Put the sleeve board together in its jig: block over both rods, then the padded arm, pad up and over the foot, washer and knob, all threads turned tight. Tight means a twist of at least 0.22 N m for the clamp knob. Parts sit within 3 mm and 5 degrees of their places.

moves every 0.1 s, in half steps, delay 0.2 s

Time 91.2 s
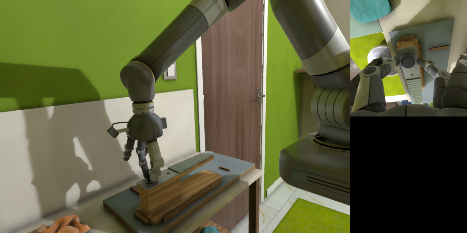C510 R477565389500600500426500568042t500466676i530625657m500532678r470623659e559443380

R500502500500394500500
R502502501500394500500
R502502501500394500500
R500502500500394500500
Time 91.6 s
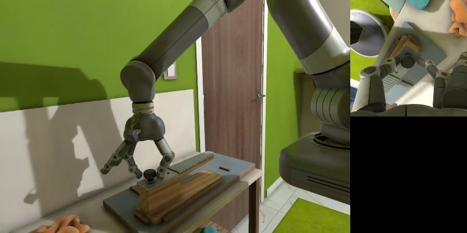C510 R477565388500600500400500503042t500466676i530624657m500532678r470623659e559442385

R501502498500394500500
R501502498501394498500e503500516
R502502501501396498500
R500502500498396499500
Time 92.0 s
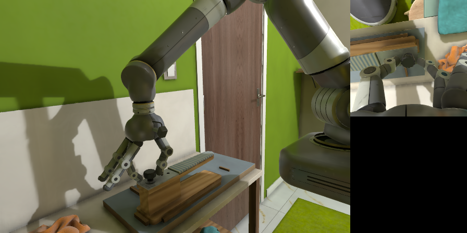C510 R477565388499600500429500429042t500466676i530624657m500532678r470623659e560442390

R502502501498394499500
R502502501500394500500
R502502501500394500500
R502502501500394500500
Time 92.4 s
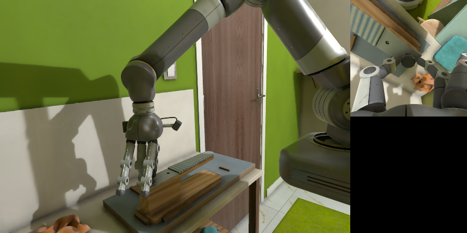C510 R477565388500600500502500400042t500466676i530624657m500532678r470623659e560443396

R500502500500398500500
R500502500500412500500
R500502500500432500500
R502502501500462500500
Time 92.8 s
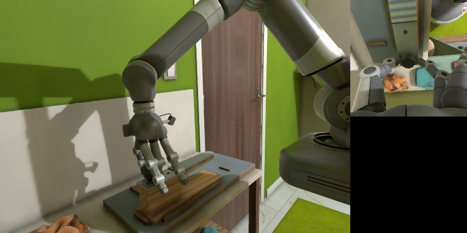C510 R478565388500600500577500437042t500466676i530624657m500532678r470623659e560444401

hold
R500502500
hold
hold
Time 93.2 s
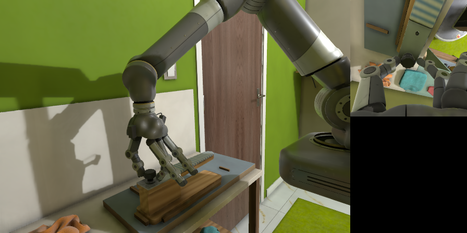C510 R478565388500600500587500451042t500466676i530624657m500532678r470623659e560444402

hold
hold
R500504500
hold
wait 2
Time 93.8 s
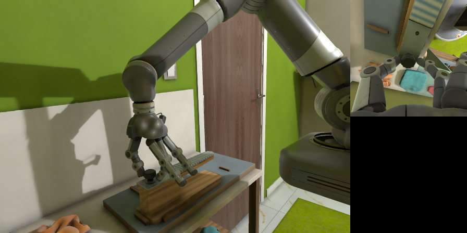C510 R478565388500600500587500450042t500466676i530624657m500532678r470623659e560444402

R502502501500502500500t500505500m500495500r500502498
R500502500500504500500
R500502500500508500500t500505500m500495500
R500502500500514500500t500501500m500495500
R500502500500520500500t500504499m500494499r500502498
